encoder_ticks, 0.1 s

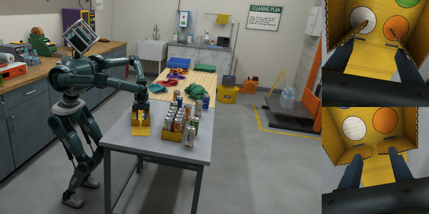R joints 100 8 -118 67 -70 70 -57, 542 -35 892, 2 0 -100, 93 36 2, 44. L joints 100 43 -116 103 -86 69 -10, 450 196 872, 0 -2 -100, -93 -37 1, 69. Torso joints 372. Base. Camera 1101 -1555 1659, -25 89 -39, 95 29 7
3187,2134,708,2813,1248,2844,1397,44,3186,2539,730,3225,1065,2836,1931,69,372,0,0,2048

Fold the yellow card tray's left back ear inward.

3167,2128,702,2799,1248,2839,1387,45,3203,2594,723,3256,1061,2848,1947,33,371,0,0,2048
